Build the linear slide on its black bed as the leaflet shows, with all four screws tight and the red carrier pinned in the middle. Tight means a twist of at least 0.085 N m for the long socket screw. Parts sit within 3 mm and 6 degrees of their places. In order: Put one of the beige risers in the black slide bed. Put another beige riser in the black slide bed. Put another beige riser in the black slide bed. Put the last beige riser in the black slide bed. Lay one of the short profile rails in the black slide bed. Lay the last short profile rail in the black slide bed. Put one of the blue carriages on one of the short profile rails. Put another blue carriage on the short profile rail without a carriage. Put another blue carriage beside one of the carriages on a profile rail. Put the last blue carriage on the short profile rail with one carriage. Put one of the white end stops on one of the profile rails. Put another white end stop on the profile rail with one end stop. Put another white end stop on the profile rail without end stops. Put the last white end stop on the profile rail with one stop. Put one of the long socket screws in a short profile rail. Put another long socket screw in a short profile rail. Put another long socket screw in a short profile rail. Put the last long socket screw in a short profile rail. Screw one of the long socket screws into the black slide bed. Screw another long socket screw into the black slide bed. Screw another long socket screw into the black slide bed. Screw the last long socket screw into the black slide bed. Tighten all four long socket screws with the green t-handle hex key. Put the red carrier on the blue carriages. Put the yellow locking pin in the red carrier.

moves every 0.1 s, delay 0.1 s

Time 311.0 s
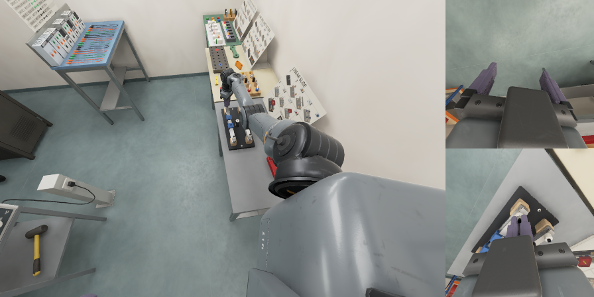C560 R503684441500600499560500580009e528618356 L383679188500600500520500598094e469638179 E423560

R499500501501557501500
R499500502500557501500
R500500502500557500500
R500500502501557500500
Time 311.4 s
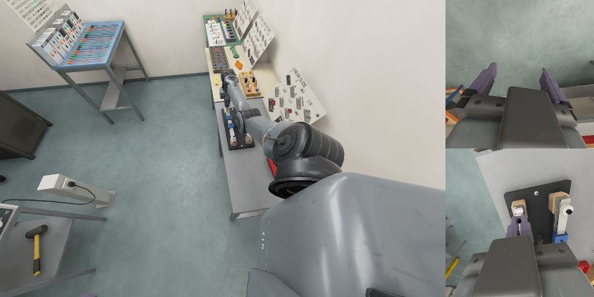C560 R503684441500600500600500504009e524620354 L383679188500600500520500598094e469638179 E423560

R500500502501558500500
R500500502501558500500
R500500502501557500500
R500500501500557500500
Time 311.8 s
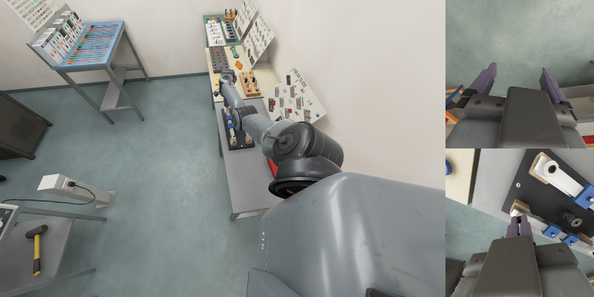C560 R503685441500600500566500425009e520617355 L382679188500600500520500598094e469638179 E423560

R501500501500557500500
R501500501500557500500
R501500501500557499500
R501499501500557499500
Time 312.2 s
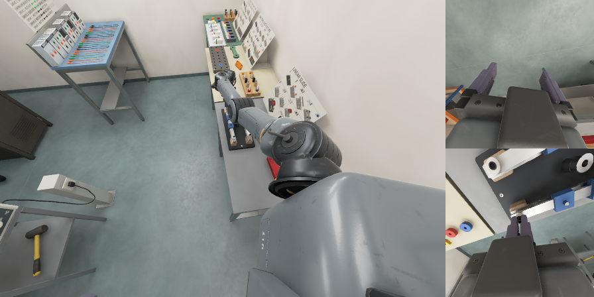C560 R503685441499600500474500404009e514606360 L382679188500600500520500598094e469638179 E423560

R501499501501554500514
R501499500501535500510
R501499500500514500500
R500499500500504500500
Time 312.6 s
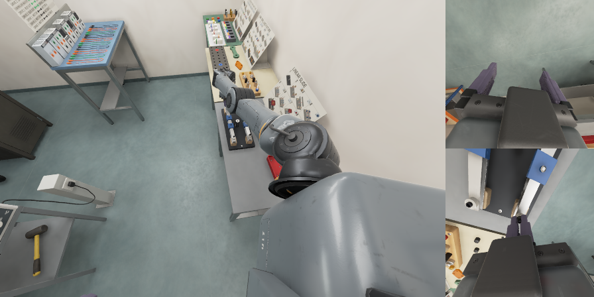C560 R503685441500600501421500439009e514601362 L382679188500600500520500598094e469638179 E423560

hold
R500500500
hold
hold
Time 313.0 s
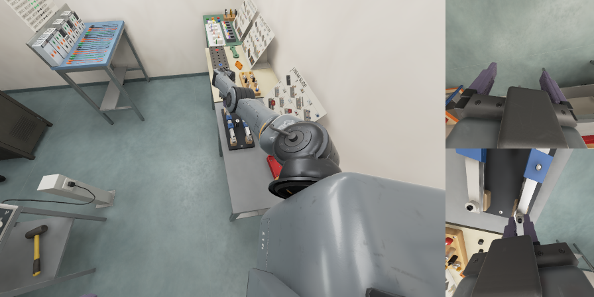C560 R503684441500600501420500440019e514601362 L383679188500600500520500598094e469638179 E423560

hold
R500500500500475500500
R500500500500450500500e501514494
R500501500500443499500
R500501500500442499500e505521491
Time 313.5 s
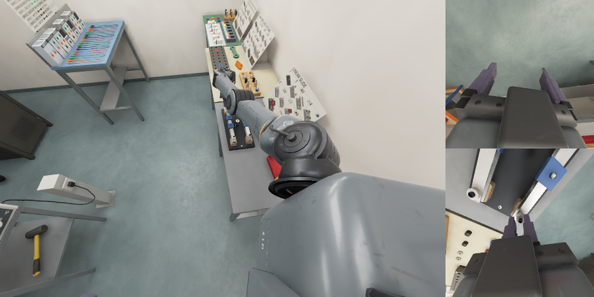C560 R503684441500600501447500415019e514604361 L383679188500600500520500598094e469638179 E423560

R499500500499441500500
R500501499499441500500
R500500500500442500500
R500501500500442501500
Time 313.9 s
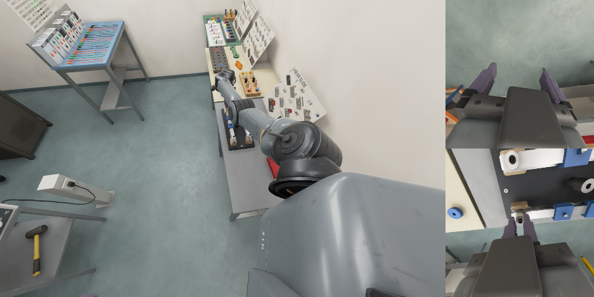C560 R503684441501600500545500410019e518614356 L383679188500600500520500598094e469638179 E423560

R500501500500442501500
R501500500500442500500
R500500500500443500500
R500500500500443500500
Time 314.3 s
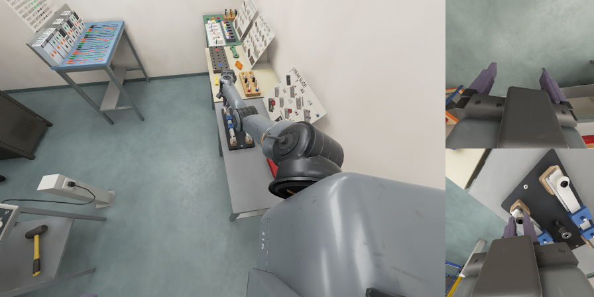C560 R503685441500600500598500479019e523619354 L383679188500600500520500598094e469638179 E423560

R500500500500442500500
R500500500500442500500
R500500500500442500500
R500500500499442500500
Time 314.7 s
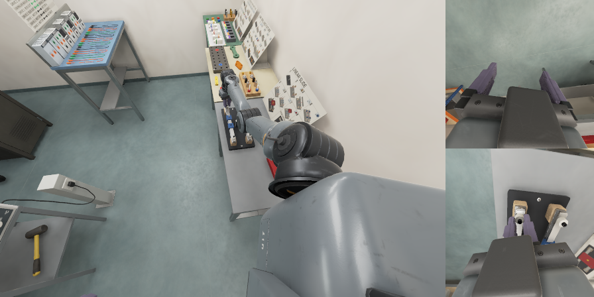C560 R503685441501600500584499554019e526620354 L383679188500600500520500598094e469638179 E423560

R500500501499442500500
R500500501500442501500
R500500500500442501500
R500500499500442500500
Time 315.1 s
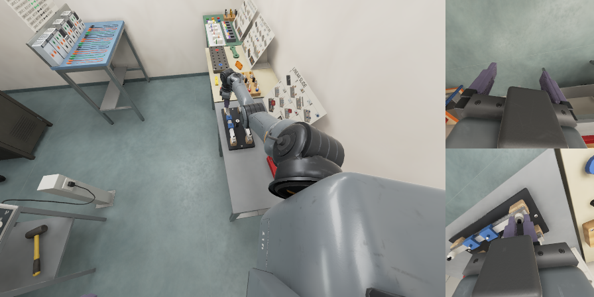C560 R503685441500600501499499600019e530614359 L383679188500600500520500598094e469638179 E423560

R499499500500442500500
R500500500499447500482
R500500500499470500500
R500500500500497500500
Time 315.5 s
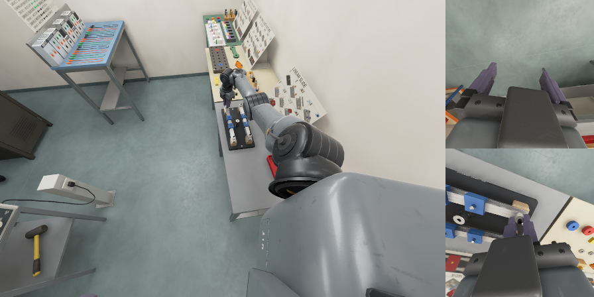C560 R503685441501600500430500572019e531608363 L383679188500600500520500598094e469638179 E423560

R500500500500526500500
R500500500500548500500
R499500500500556501500
R499500501501558501500
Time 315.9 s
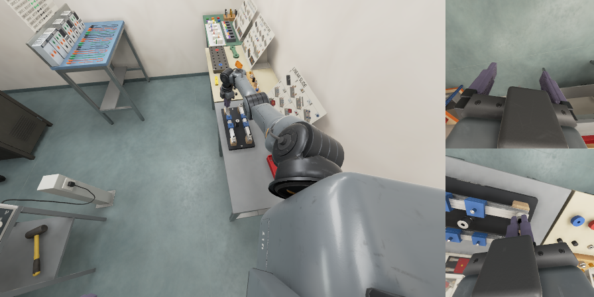C560 R503685441501600500465500594009e530611361 L383679188500600500520500598094e469638179 E423560

R499500501500558500500
R499500501500558500500
R499500501501558500500
R499500501501558500500
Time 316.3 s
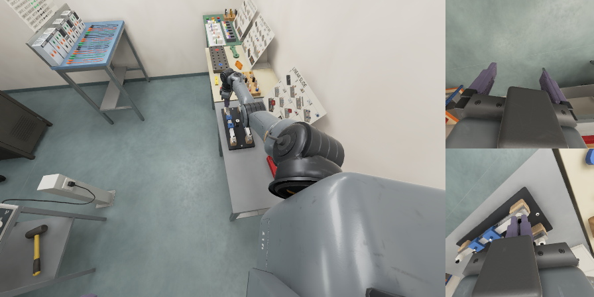C560 R503685441501600500551500586009e528618356 L383679188500600500520500598094e469638179 E423560

R499500501500558501500
R499500501501558501500
R500500501501558500500
R500500501500558500500
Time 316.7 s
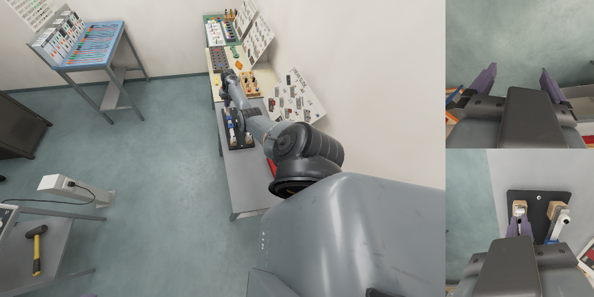C560 R503685441500600500599500515009e524620354 L383679188500600500520500598094e469638179 E423560

R500500501500558500500
R500500501501557500500
R500500501501557500500
R500500501501558500500
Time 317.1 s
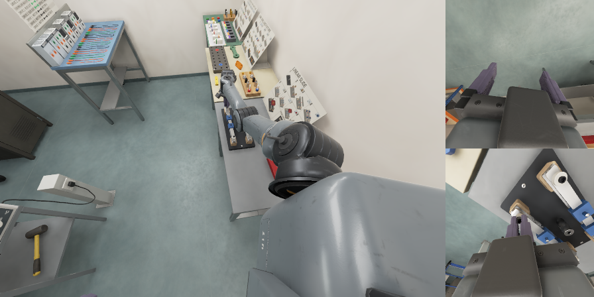C560 R503685441500600500582500442009e521618354 L382679188500600500520500598094e469638179 E423560

R500500501500558500500
R500500501500558500500
R500500501501558500500
R501500501501558500500
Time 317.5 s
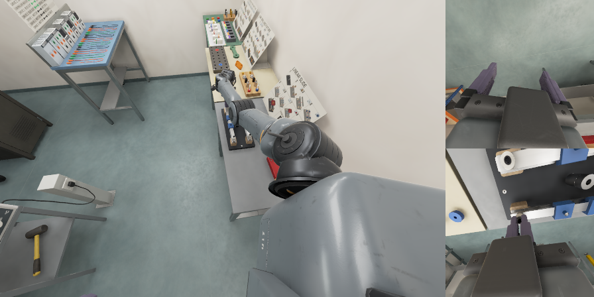C560 R503685441500600500507500400009e516610358 L382679188500600500520500598094e469638179 E423560

R501499501500558500500
R500499501500554500514
R500499500500535500509
R500499500500515500500
